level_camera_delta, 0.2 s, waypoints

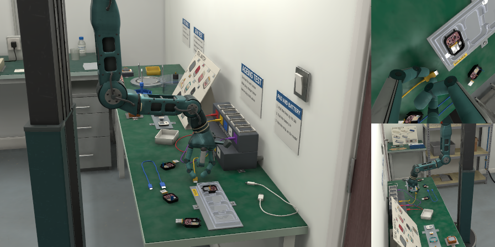R 50 750 1503, -10 94 -32, -79 -27 -55, 21, tips 0 -18 147, -18 -11 98, -15 9 152. Base. Camera 775, 0 35 94, 100 -1 0

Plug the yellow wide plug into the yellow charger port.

R501495500500500500501t500500500i500500501m500500500 B500500500
